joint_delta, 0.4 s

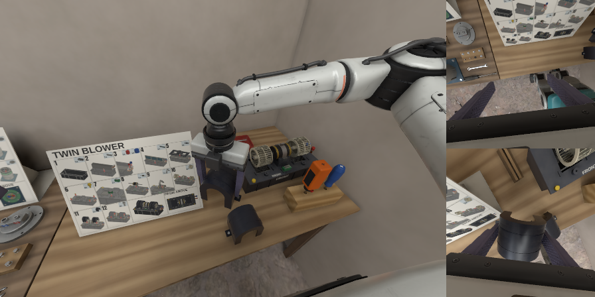R joints 107 27 -103 108 103 -80 114, 403 -76 183, 0 1 -100, -58 -82 -1, 97. L joints 149 65 -113 112 -56 110 -132, 330 320 388, 0 0 -100, 0 -100 0, 128. Torso joints 406. Base. Camera 151 -21 562, 72 -19 -67, -25 -97 0

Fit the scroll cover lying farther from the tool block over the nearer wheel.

R538583489448534457531490 B500500500
